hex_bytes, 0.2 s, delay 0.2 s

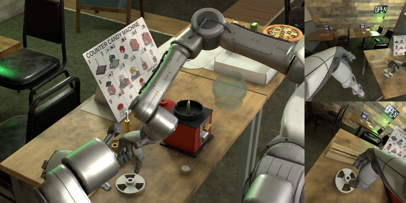R -77 1003 1194, -8 99 -7, -68 0 73, 46, tips 13 20 134, 25 82 136, 7 82 135, -11 82 131. L -154 700 798, 22 84 50, 91 0 -40, 104, tips 9 10 133, 25 -112 135, 6 -113 135, -11 -113 131. Base. Camera 1092, 0 54 84, 100 0 0

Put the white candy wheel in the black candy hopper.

7E57FD90981A80C7E58E8800800800800800800800800800800800800800800800800800800000800800800800800800800800800800800800800800800
